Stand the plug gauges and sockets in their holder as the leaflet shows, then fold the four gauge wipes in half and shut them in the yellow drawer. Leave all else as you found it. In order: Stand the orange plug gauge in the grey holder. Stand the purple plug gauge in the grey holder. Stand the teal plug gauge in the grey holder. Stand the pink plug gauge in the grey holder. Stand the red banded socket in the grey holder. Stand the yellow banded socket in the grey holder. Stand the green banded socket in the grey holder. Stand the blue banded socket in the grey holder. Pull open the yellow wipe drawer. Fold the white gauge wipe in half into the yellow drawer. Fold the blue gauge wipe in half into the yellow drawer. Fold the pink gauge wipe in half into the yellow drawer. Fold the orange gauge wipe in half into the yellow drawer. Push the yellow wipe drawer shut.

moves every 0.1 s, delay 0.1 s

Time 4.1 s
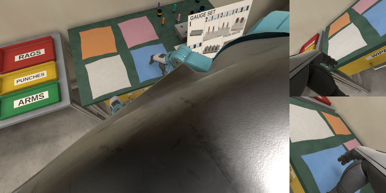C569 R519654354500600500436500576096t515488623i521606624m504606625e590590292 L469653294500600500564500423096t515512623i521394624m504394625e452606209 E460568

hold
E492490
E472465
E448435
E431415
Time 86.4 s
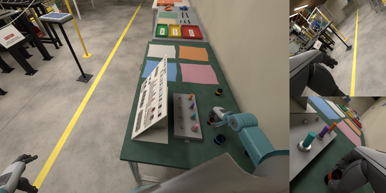C549 R593651338501600506512494599021t515529624i521566625m503565625e595601239 L396634270491598518544520412096t515512623i521394624m504394625e416594167 E480549

R500478501
R500475502t501509498i499495499m501496499
R501473503t501510497i499494498
R499473505t501511497i500493498m501495498
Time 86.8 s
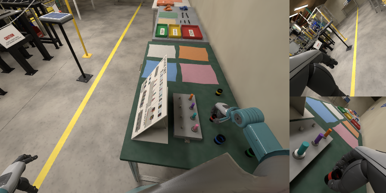C549 R594641339501600506512494599021t516529624i521566625m504565626e598600240 L396634270491598518544520412096t515512623i521394624m504394625e416594167 E480549

R493476509500499500500t501512497i500492498
R488480514500498500500
R485482517500497500500
R483483518500497500500
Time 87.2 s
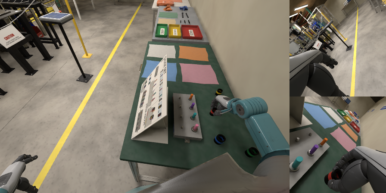C549 R589632344501600506510494599021t516529624i521565625m504565625e600599247 L396634270491598518544520412096t515512623i521394624m504394625e416594167 E480549

R480489520500497500500
R478496523500497500500
R476500526500497500500
R476500526500497501500
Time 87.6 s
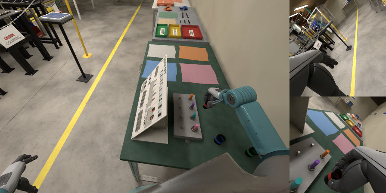C549 R580629353501600506505494600021t516529624i521565625m504565625e598601259 L396634270491598518544520412096t515512623i521394624m504394625e416594167 E480549

R476499525500496501500
R476499525500496500500
R476500525500497500500
R475500525501497500500
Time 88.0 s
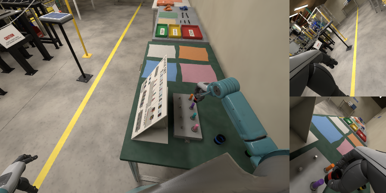C549 R570629364501600505500495600021t516529624i521565625m504565625e593601271 L396634270491598518544520412096t515512623i521394624m504394625e416594167 E480549

R475500525501497500500
R476500525500496500500
R475504526500497500500
R475508525501497501500
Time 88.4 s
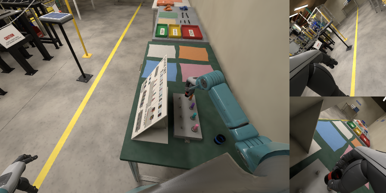C549 R560630375501600505496495600021t516529624i521565625m504565625e586601282 L396634270491598518544520412096t515512623i521394624m504394625e416594167 E480549

R484507516
hold
R500500500
R500499499
